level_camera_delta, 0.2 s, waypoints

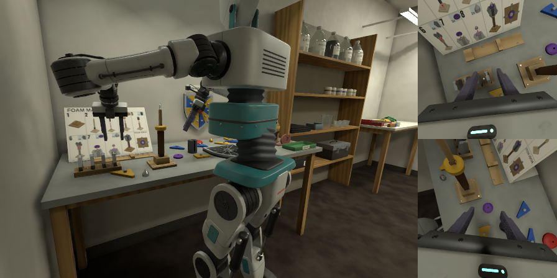R -122 165 1053, -43 90 -4, -11 -1 99, 77. L -429 190 867, -14 92 36, 93 0 36, 56. Base. Camera 1100, 1 21 98, 100 -3 0

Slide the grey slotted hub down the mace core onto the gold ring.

R522522541500506500500 L500500500 B500500500
